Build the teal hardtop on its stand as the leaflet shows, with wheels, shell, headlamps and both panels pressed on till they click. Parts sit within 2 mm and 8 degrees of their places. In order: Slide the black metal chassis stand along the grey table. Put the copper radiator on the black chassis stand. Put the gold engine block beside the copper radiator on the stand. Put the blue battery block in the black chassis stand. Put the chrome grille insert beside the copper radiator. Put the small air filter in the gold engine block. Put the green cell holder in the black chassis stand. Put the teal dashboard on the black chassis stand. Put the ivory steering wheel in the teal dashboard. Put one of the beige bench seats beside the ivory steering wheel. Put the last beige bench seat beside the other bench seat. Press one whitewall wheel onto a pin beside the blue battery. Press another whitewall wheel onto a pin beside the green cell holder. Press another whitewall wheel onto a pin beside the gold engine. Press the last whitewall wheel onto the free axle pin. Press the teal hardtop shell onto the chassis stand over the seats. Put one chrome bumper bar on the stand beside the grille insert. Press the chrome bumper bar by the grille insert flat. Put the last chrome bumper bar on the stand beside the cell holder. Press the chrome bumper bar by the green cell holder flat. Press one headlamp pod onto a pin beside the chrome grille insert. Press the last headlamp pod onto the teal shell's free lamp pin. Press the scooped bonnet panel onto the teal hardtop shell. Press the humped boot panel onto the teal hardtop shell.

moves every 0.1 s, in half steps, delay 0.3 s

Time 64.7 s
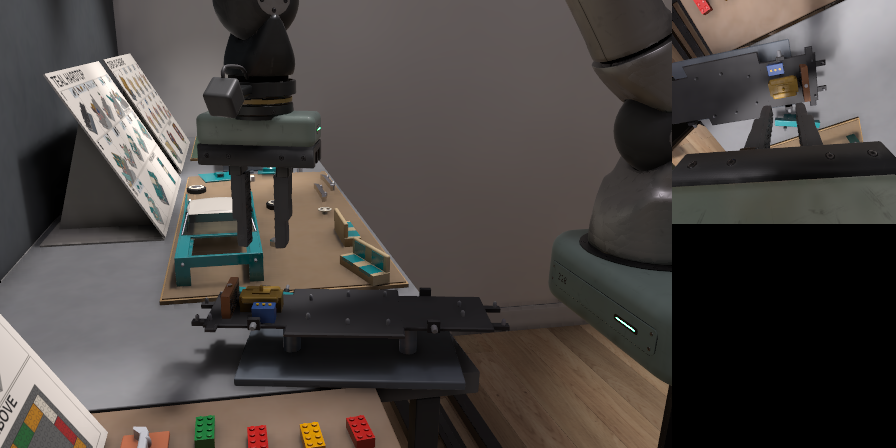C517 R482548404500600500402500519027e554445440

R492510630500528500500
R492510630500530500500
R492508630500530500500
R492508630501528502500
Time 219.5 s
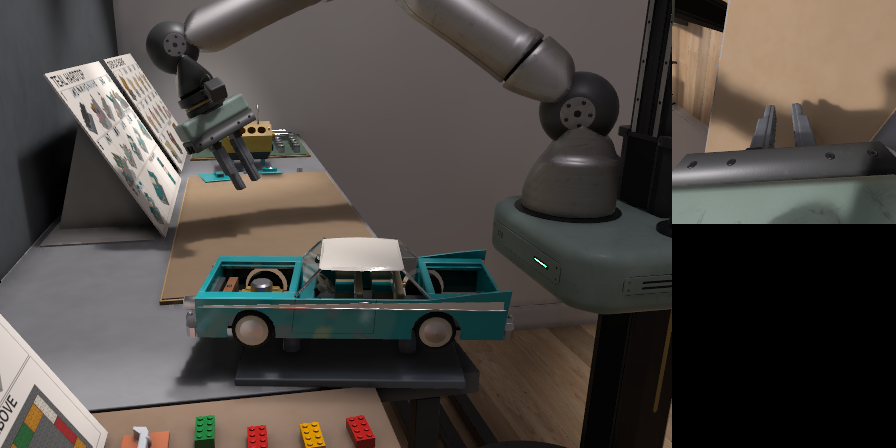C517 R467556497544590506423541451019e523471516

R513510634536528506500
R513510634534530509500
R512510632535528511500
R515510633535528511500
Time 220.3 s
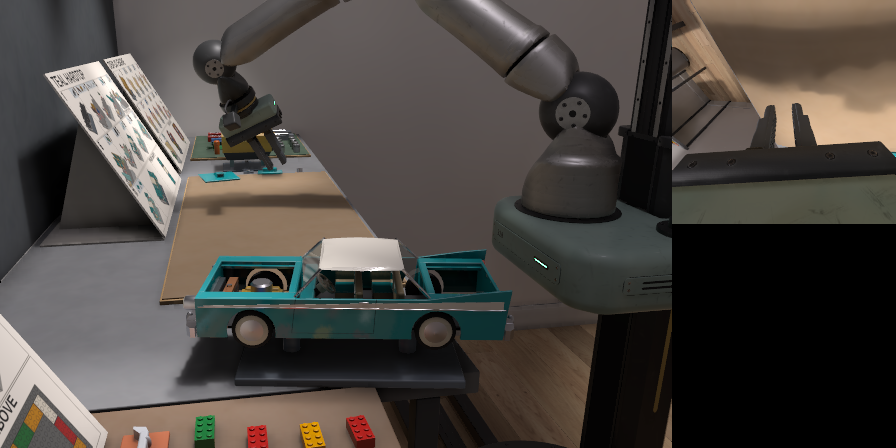C517 R474561557543584533410540514019e528469527

R511512630534526518500
R513512630534524518500
R511514615531522515500
R508516593523518514500
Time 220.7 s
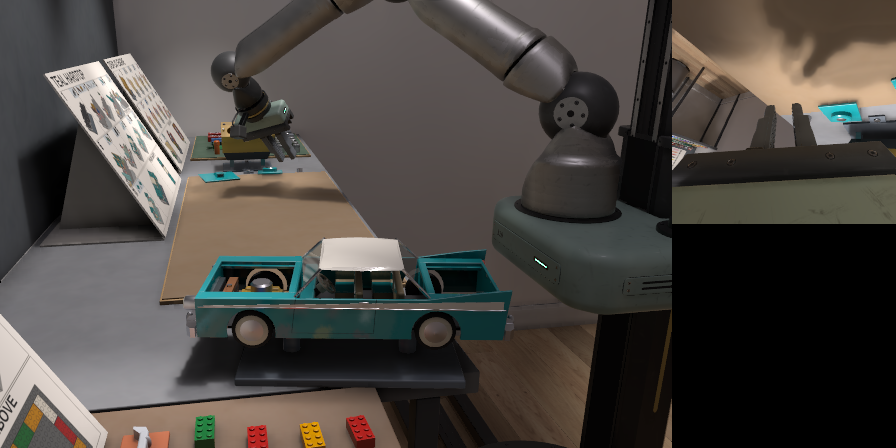C517 R477563586542579545412523542019e528474533

R505518570518512512500
R504520549513508510500
R501516528509504505500
R500508511
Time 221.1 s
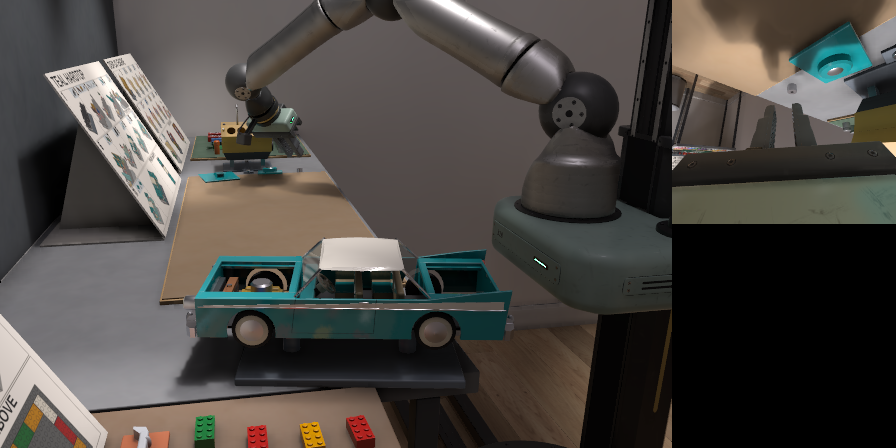C517 R480567609541573554418503557019e526482538

hold
hold
R503504497499500503507
R504508494
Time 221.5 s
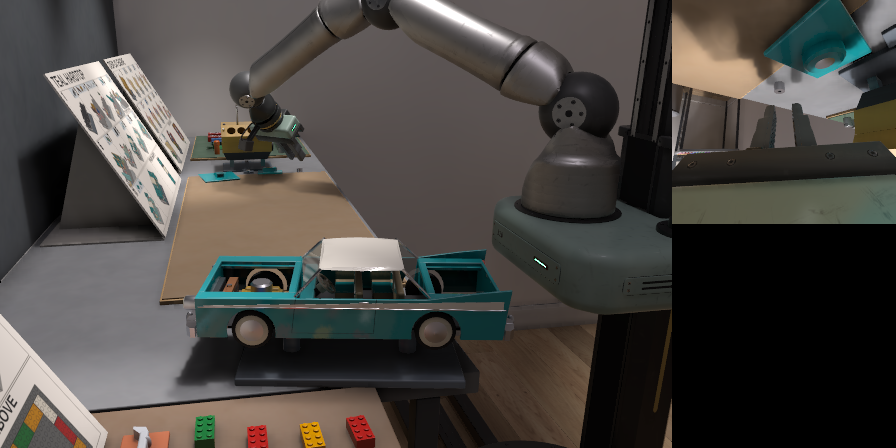C517 R480569612541572556419501558019e526484539

R505514496
R499520498
R500524500
R500522500501500502500
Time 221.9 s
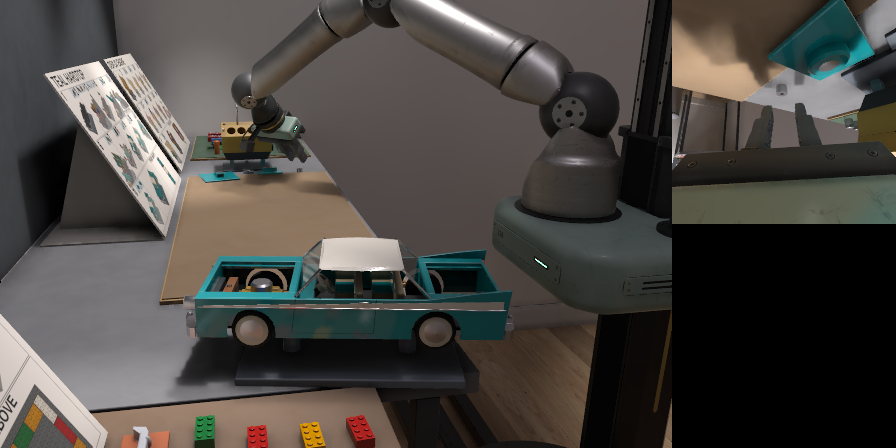C517 R481571611540573556419500558026e526483539

R500518500
R500512500
R500506500
R500502500
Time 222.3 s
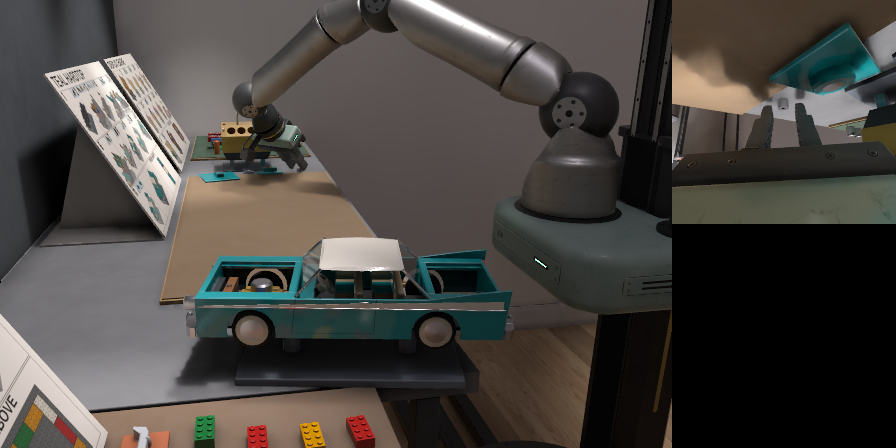C517 R481575611539573556419499558026e525486540

hold
hold
R500500500500500500475
hold
hold
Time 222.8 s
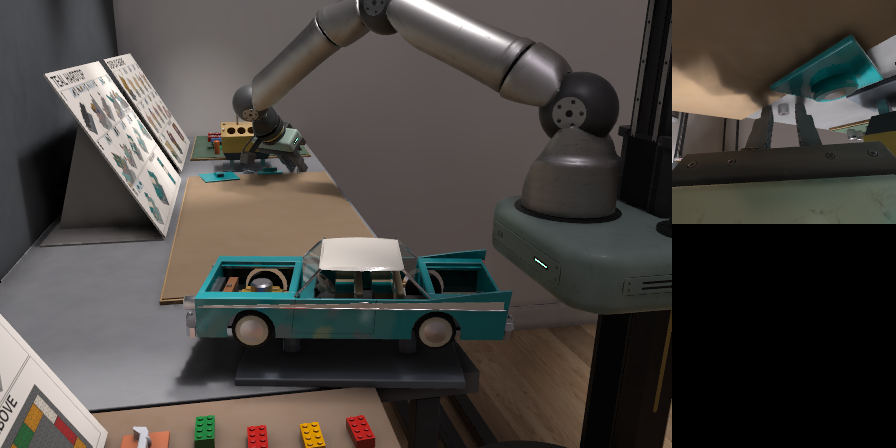C517 R481576611539573556419499558026e525486540

hold
R500496500
R500478500
R500458500496500502500
R501442497480500513500
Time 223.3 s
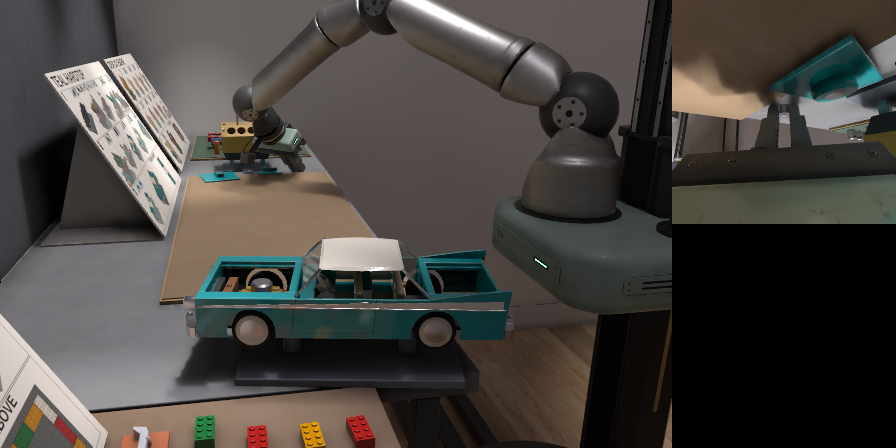C517 R481576611539573556419499558012e525486540

R502432495459500527500
R504426489441500539500e598442560
R505428481431500548500
R507438466427500552500
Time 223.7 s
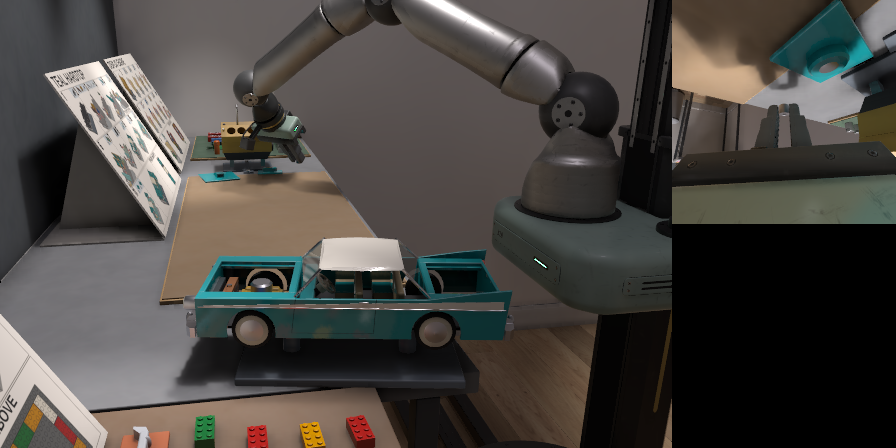C517 R481566610534581548419500558012e533477543

R505458452425500553500
R504508459425500553500
R504552474427500552500
R501572487431500548500
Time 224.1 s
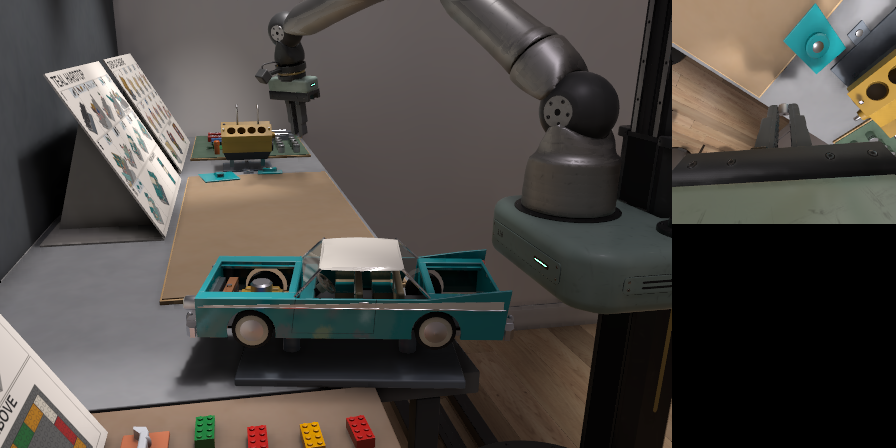C517 R482551603496600494419500558012e556470557

R499554494450500535500
R499524498477500517500
hold
R500500500498500501500
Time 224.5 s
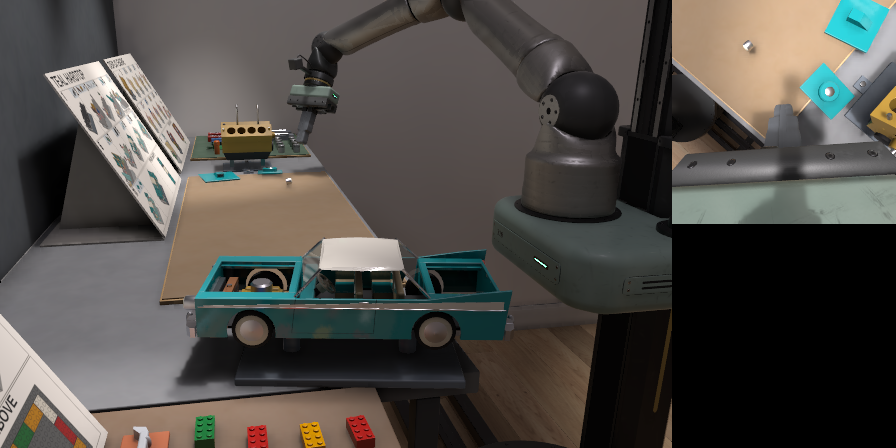C517 R482562600467582453418500558000e569488574

hold
R500502500
R500500500
hold
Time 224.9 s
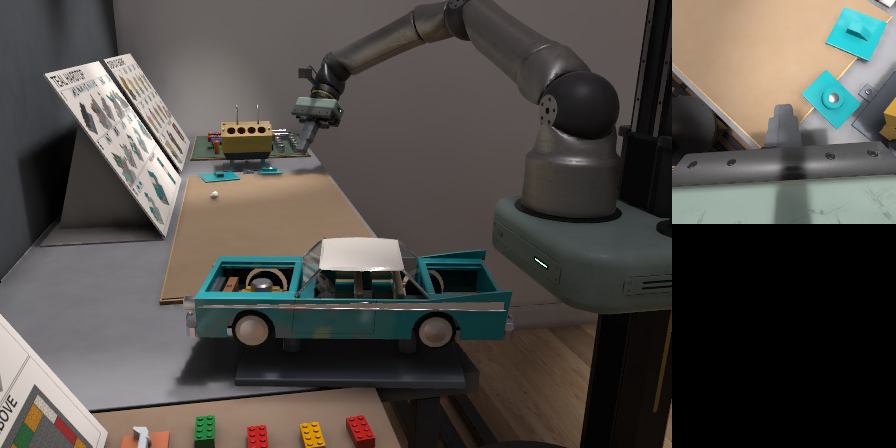C517 R482563600464577448418500558000e570490575

hold
hold
hold
hold
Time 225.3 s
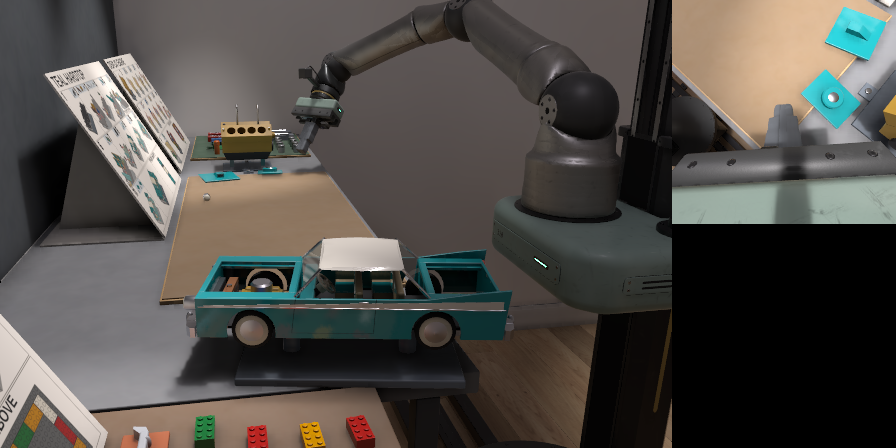C517 R482563600464577448418500558000e570490575

R492492486499510492525
R481486471498524481500
R468488457498538470500
R459494446497548462500
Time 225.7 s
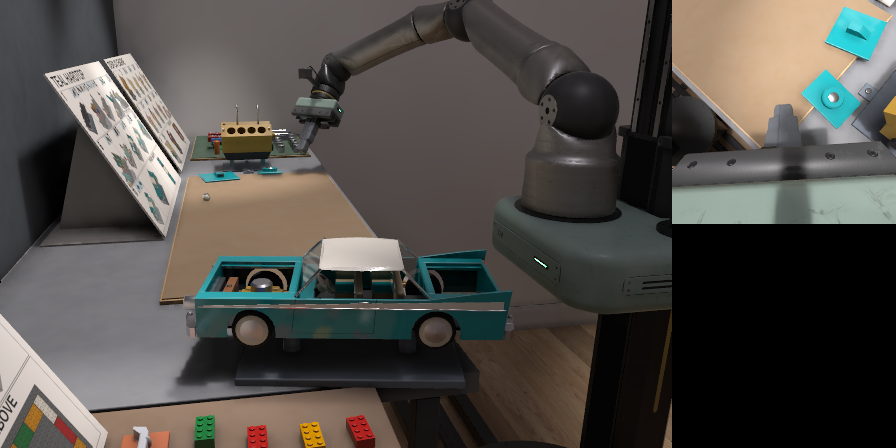C517 R482563599464577448419501559000e569488574

R451498434497558458500
R448502427498566455500
R447504425500572456500
R446506427502574460500
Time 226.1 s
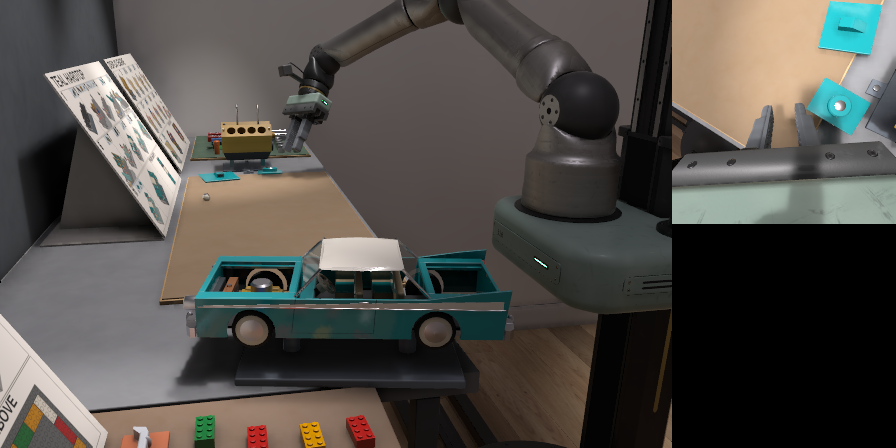C517 R474561589469585457444520580025e560477564

R446506427504574463500
R445506426506576464500
R445506424508578468500
R445506426510578474500
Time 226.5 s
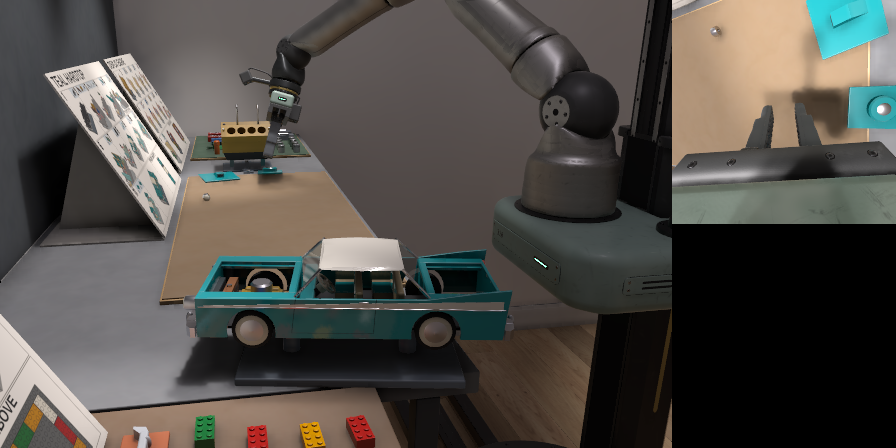C517 R462562572478593472502530596025e545468547

R448508427511578475500
R448510427513578479500
R451512434514572483500
R461512445514562487500
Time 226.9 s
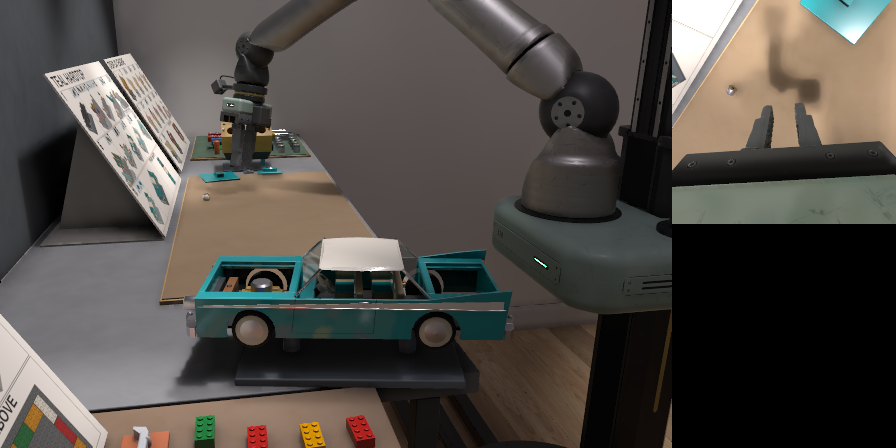C517 R450563556488599488561517577025e530467527

R471518458510548493500
R478518470507534497500
R489512485505518498500
hold
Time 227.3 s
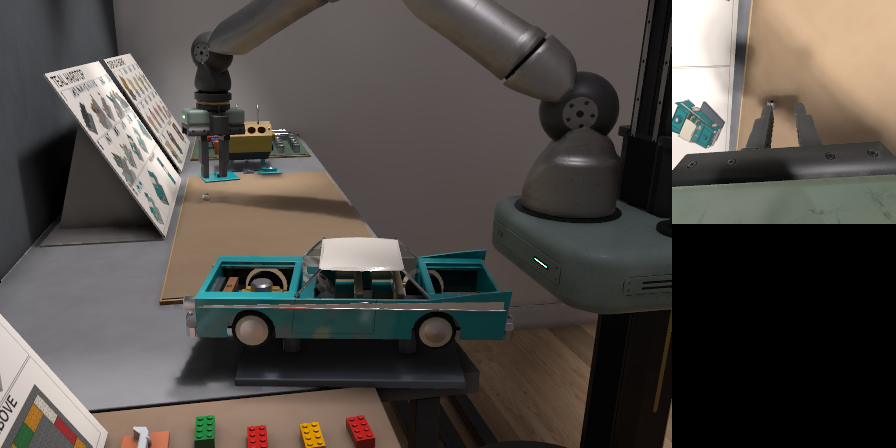C517 R440566542497600502592502538025e520473512

hold
hold
hold
hold
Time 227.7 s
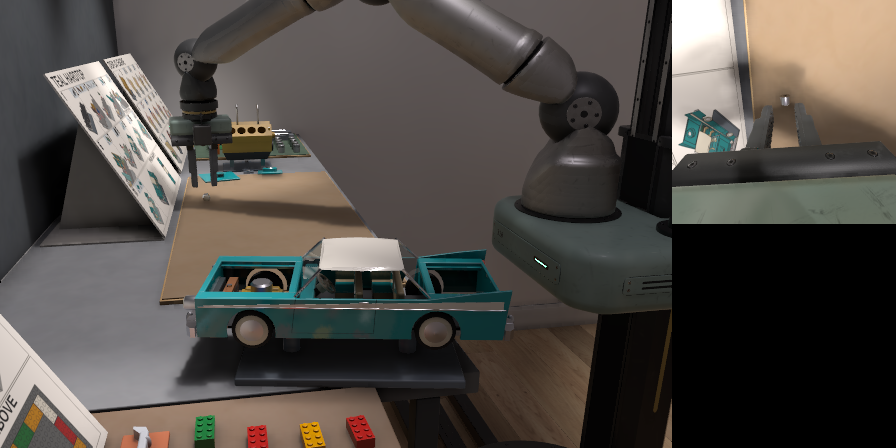C517 R438568539499600505596499527025e518475509

R501500502
hold
R501500502
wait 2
R500514500498498501500
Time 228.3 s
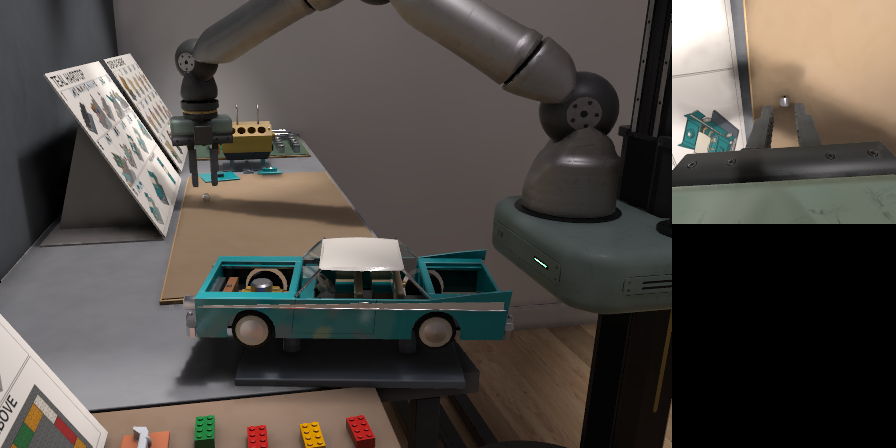C517 R439568540499600505596500527025e518475510

R502526499498496501500
R502528499
R499522498
R500518500
R500512500
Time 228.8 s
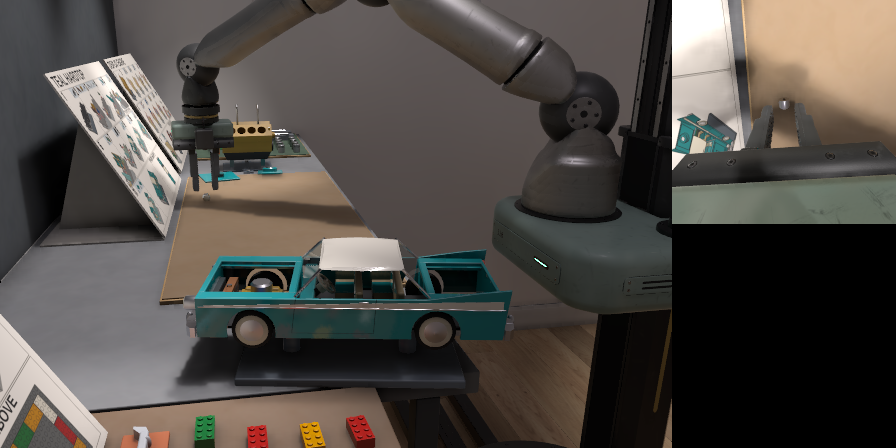C517 R439572540499600504596500529025e517476510

R500506500
hold
hold
hold
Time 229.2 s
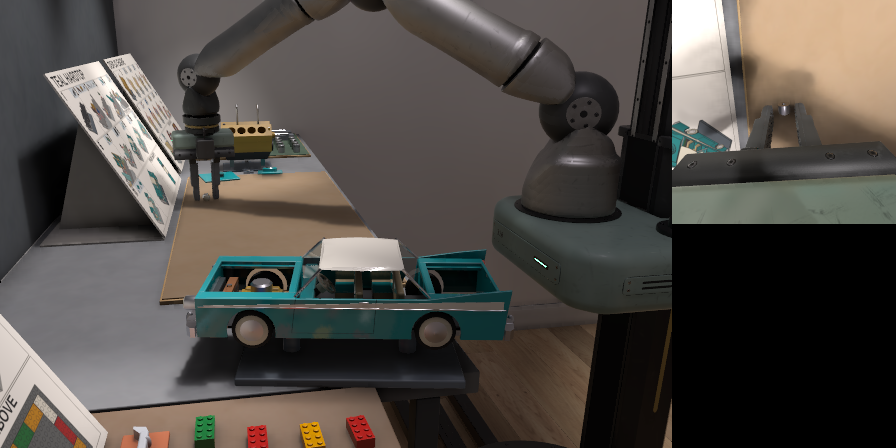C517 R439575540499600504596500529025e516477510

R500500500500500500475
hold
hold
hold
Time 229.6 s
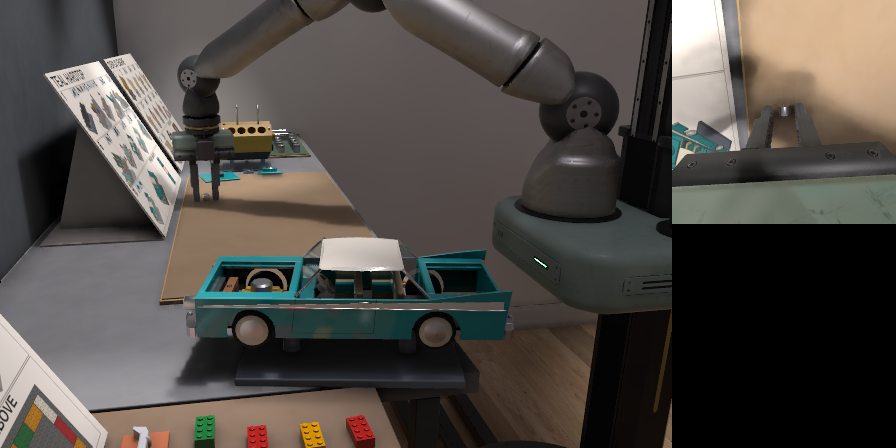C517 R439575540499600504596500529013e516477510

R501490497500496500500
R502472490500490500500
R506464469499472498500
R509470441500444496500
R514478422500424496500e522466486
